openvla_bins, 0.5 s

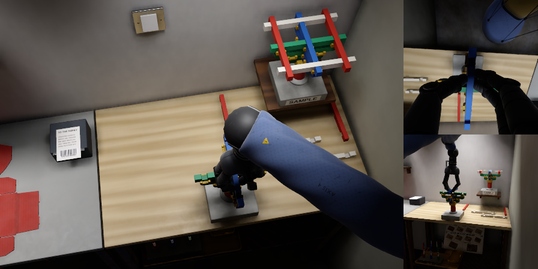R 93 124 1184, -5 48 88, -99 12 -12, 10, tips 0 -17 177, 15 15 178, -15 15 178. Base. Camera 1343, -1 -47 -88

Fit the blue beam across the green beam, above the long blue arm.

128 132 136 128 128 128 0 128 128 128 128 128 128 128 128 128 128 128 128
